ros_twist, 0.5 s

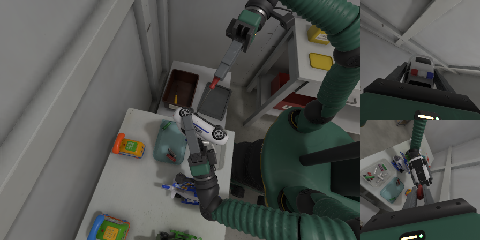R 532 8 379, 17 84 -51, 16 49 86, 19. L 568 136 314, 56 -73 39, 7 51 86, 79. Base. Camera 549 323 734, 10 -38 -92, -93 -36 5

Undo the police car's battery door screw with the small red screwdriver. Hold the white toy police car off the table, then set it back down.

right_twist: {linear: {x: 0.005, y: -0.003, z: -0.004}, angular: {x: -0.38, y: -1.85, z: 1.16}}
right_gripper: {position: 0.000}
left_twist: {linear: {x: 0.000, y: 0.000, z: 0.000}, angular: {x: 0.00, y: 0.00, z: 0.00}}
left_gripper: {position: 0.069}
cmd_vel: {linear: {x: 0.000, y: 0.000}, angular: {z: 0.000}}
